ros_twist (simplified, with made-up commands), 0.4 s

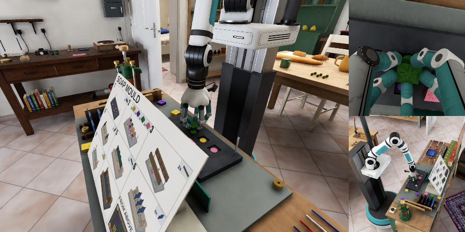R 433 222 67, 0 0 -100, 72 69 0, 35, tips 0 -25 147, 21 -7 146, 15 21 147, -15 21 147, -21 -7 146. Base. Camera 782 674 441, -43 -74 -52, -86 50 0

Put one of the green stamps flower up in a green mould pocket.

twist: {linear: {x: 0.001, y: -0.001, z: -0.036}, angular: {x: 0.00, y: 0.00, z: 0.00}}
gripper: {position: 0.020}
thumb: {thumb_x: 0.000, thumb_y: 0.000, thumb_z: 0.000}
index: {index_x: 0.000, index_y: 0.000, index_z: 0.000}
middle: {middle_x: 0.000, middle_y: 0.000, middle_z: 0.000}
ring: {ring_x: 0.000, ring_y: 0.000, ring_z: 0.000}
little: {little_x: 0.000, little_y: 0.000, little_z: 0.000}
cmd_vel: {linear: {x: 0.000, y: 0.000}, angular: {z: 0.000}}
